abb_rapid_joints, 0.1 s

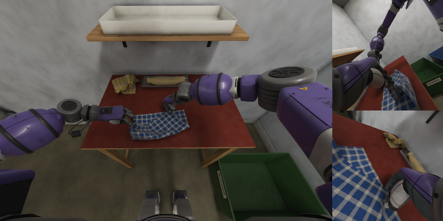R joints 87 24 -112 83 59 -36 38, 487 -26 18, -11 -10 -99, 77 63 -15, 30, tips 15 24 124, 21 69 125, 4 69 125, -13 69 121. L joints 28 66 -42 106 130 -47 -87, 347 160 118, 8 -47 -88, -14 87 -48, 0, tips 14 -49 123, 26 -47 124, 4 -51 127, -13 -47 122. Torso joints 523. Base. Head 0 54. Camera 96 0 569, 58 0 -81, 0 -100 0
T_ROB_R: MoveAbsJ [87.0,24.0,-112.3,82.5,59.1,-36.3,38.2], vmax, fine, tool0;
T_ROB_R: g_MoveTo 30.0;
T_ROB_R: Set_thumb [15.2,24.3,123.9];
T_ROB_R: Set_index [20.9,68.9,125.1];
T_ROB_R: Set_middle [4.2,69.5,124.9];
T_ROB_R: Set_ring [-12.6,69.4,121.2];
T_ROB_L: MoveAbsJ [28.4,65.6,-41.7,105.6,130.1,-47.1,-86.9], vmax, fine, tool0;
T_ROB_L: g_MoveTo 0.0;
T_ROB_L: Set_thumb [13.8,-49.4,123.3];
T_ROB_L: Set_index [25.7,-46.6,124.5];
T_ROB_L: Set_middle [3.7,-50.9,127.1];
T_ROB_L: Set_ring [-12.7,-47.2,122.0];
Set_torso [522.6];
Set_base [0.0,0.0,0.0];
Set_head [-0.1,54.3];

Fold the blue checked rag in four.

T_ROB_R: MoveAbsJ [87.0,23.6,-112.3,81.8,59.6,-36.2,37.7], vmax, fine, tool0;
T_ROB_R: g_MoveTo 30.4;
T_ROB_R: Set_thumb [15.3,24.0,124.0];
T_ROB_R: Set_index [21.0,69.5,125.3];
T_ROB_R: Set_middle [4.3,69.6,124.9];
T_ROB_R: Set_ring [-12.6,69.5,121.2];
T_ROB_L: MoveAbsJ [28.4,65.6,-41.7,105.7,130.1,-47.0,-86.9], vmax, fine, tool0;
T_ROB_L: Set_thumb [17.3,-68.0,114.9];
T_ROB_L: Set_index [19.7,-35.9,119.9];
T_ROB_L: Set_middle [4.8,-40.3,121.4];
T_ROB_L: Set_ring [-12.7,-47.8,122.0];
Set_base [0.0,0.1,0.0];
